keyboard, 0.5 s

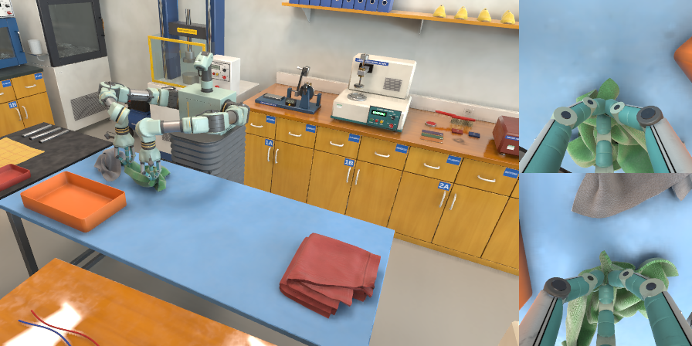R -590 831 1509, 0 100 0, 74 0 67, 4, tips 0 -10 147, 9 6 146, -8 6 147. L -441 839 1389, 0 100 0, -66 0 -75, 1, tips 0 5 146, 5 -2 146, -11 -9 146. Base. Camera 940, 3 50 87, 100 -5 0

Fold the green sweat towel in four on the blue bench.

R> a1 r20 w2 q5 z39 L> d5 r22 w3 z43
